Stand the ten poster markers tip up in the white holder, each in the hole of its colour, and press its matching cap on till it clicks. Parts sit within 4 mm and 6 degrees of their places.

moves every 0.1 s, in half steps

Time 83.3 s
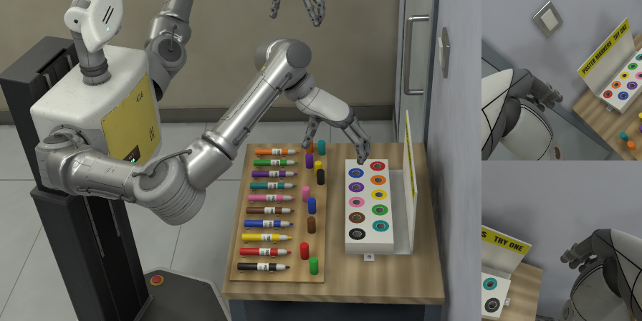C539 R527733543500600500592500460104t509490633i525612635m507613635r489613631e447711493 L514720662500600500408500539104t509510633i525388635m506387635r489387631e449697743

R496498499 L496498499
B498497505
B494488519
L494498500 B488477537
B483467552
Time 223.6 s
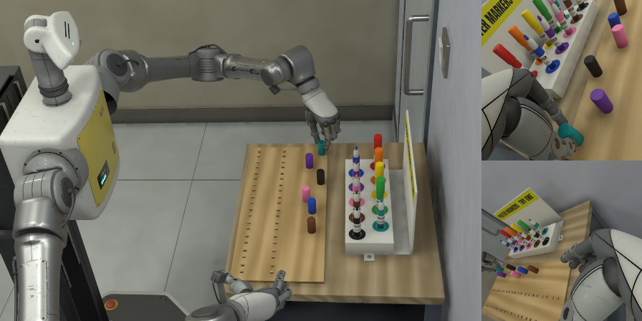C539 R480774495482532593594534506104t509490633i525612635m506613635r489613631e381772442 L527806642500600500438500578007t516466635i517432636m506453580r490457571e447781715

Lt500498499i500504499m500500499r500500499
Lm500500498r500500498
L497500503i500502499
Lm500500498
hold
hold
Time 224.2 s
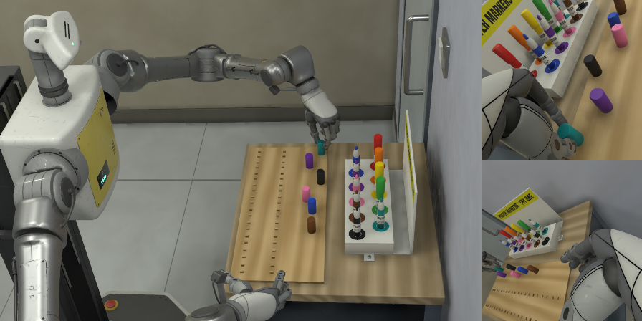C539 R480774495482532593594534506104t509490633i525612635m506613635r489613631e381772442 L527806642500600500438500578007t516467635i517433636m507453578r490457569e447781715

L499470501
L499438499
L501406490
L506396476
L518400448
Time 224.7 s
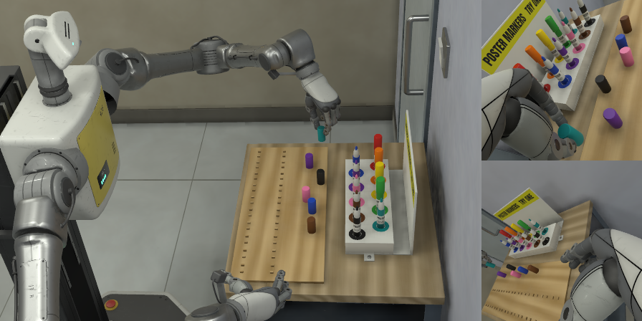C539 R480774495482532593594534506104t509490633i525612635m506613635r489613631e381772442 L528790640500600500438500578007t516467635i517433636m507453578r490457569e452773714

L526418423
L529428407499500499500r500499499
L531434406
L532444401499500499500
L533458397
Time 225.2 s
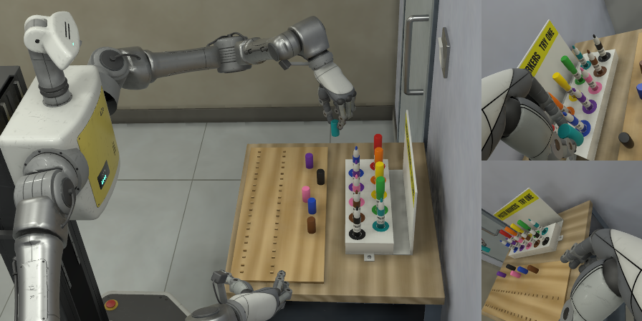C539 R480774495482532593594534506104t509490633i525612635m506613635r489613631e381772442 L536772617500600500438500578007t516467635i517433636m507453578r490456569e470763696

L534478393
L534492390
L536500388497500497500
L537502387
L537502387
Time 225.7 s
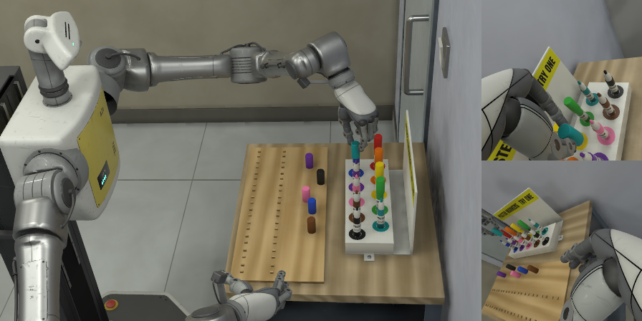C539 R480774495482532593594534506104t509490633i525612635m506613635r489613631e381772442 L545770588500600499438501578007t516467635i517433636m507453578r490456569e480758670

L536502388
L537502390
L534504395
L524518421
L515530454
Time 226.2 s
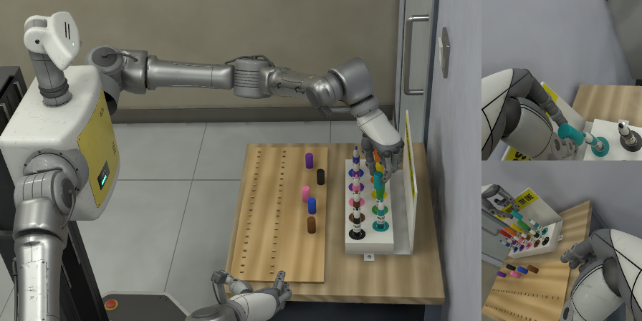C539 R480774495482532593594534506104t509490633i525612635m506613635r489613631e381772442 L554771560500600499438500578007t516467635i517433636m507453578r490456568e483751643

L507526484
L501510499
hold
hold
L499510501501500501500
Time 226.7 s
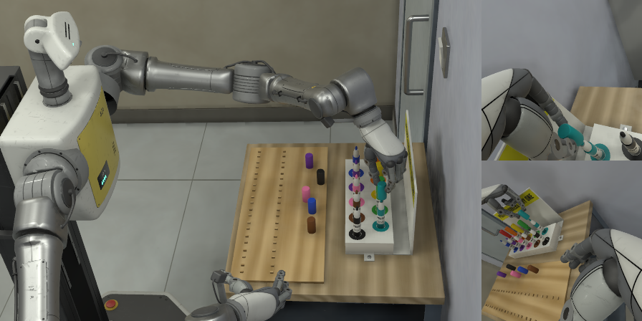C539 R480774495482532593594534506104t509490633i525612635m506613635r489613631e381772442 L555775558501600499438502578007t516467635i517433636m507453578r490456569e483752640

L500522503504500504500t500499500i500501500
L500534503t500501500i500499500
L499538504501500501500
L497532506t500501500i500499500
L497518503t500501500i500498500
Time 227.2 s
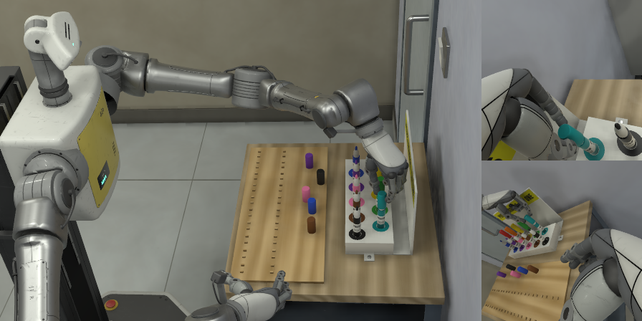C539 R480774495482532593594534506104t509490633i525612635m506613635r489613631e381772442 L556783558499600501438498578009t515468635i517432636m507453578r490456569e482755639

Lt499503500i499496500
L496496502t499506500i499493500m500500501r500500501
L497470503m500500502r500501502
L490446507
L463442525500494500500e506486535
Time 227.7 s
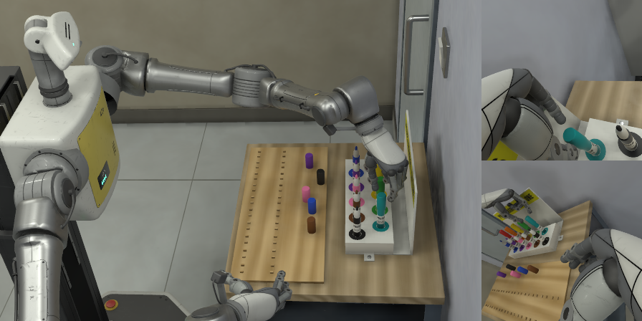C539 R480774495482532593594534506104t509490633i525612635m506613635r489613631e381772442 L555779558499600501438498578019t514474635i516425636m507453579r490457570e483753639

L432454543499488499500m500500501r500500501e504512572
L412476560499486499500
L403494566500486500500
L403514563501484501500
L406534557500486503500
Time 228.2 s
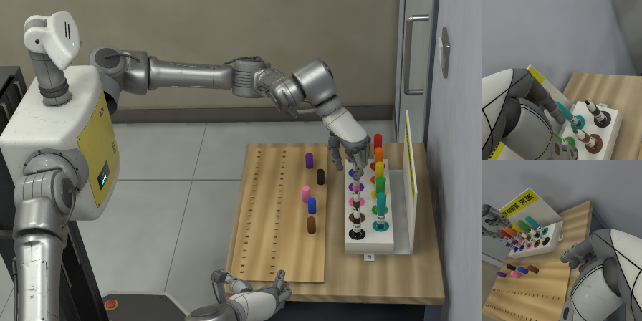C539 R480774495482532593594534506104t509490633i525612635m506613635r489613631e381772442 L537773570501600500430501571019t514474635i516425636m507453580r490457571e481762661

L413556553500488503500
L424574549500488503500
L439584539501488501500
L453586530501490501500
L471578517501492501500
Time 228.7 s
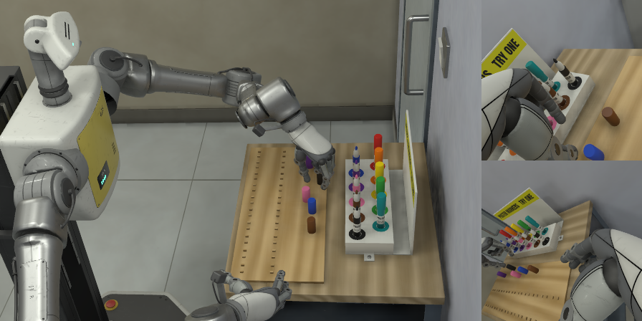C539 R480774495482532593594534506104t509490633i525612635m506613635r489613631e381772442 L517792582501600500421501562019t514474635i516425636m507453580r490457571e472779675

L486562509501494501500
L496536504
hold
hold
hold
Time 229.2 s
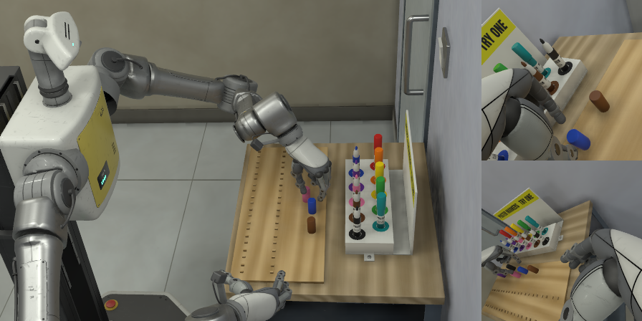C539 R480774495482532593594534506104t509490633i525612635m506613635r489613631e381772442 L516800583501600500420500560019t514474635i516425636m507453580r490457571e470784677

L496514502499498501500t501494500i500505500
L496528502t501493500i500506500
L497532500t501493500i500506500
L499522501t501494500i501507500
Lt501494500i501506500
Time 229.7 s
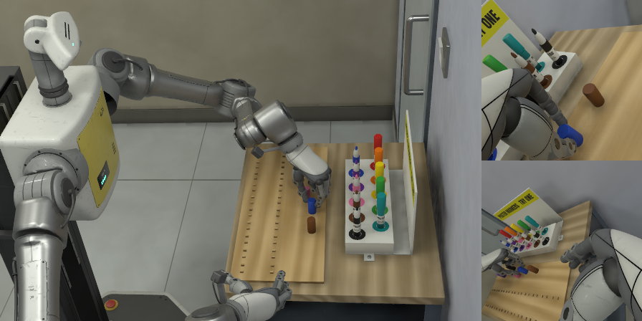C539 R480774495482532593594534506104t509490633i525612635m506613635r489613631e381772442 L516806583500600500419500559007t516466635i517432636m507453580r490457571e468788677

L497502503t500498499i500503499
Lt500497499i500503499m500500499r500500499
Lm500500498r500500498
hold
Lm500500498
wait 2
L499474501
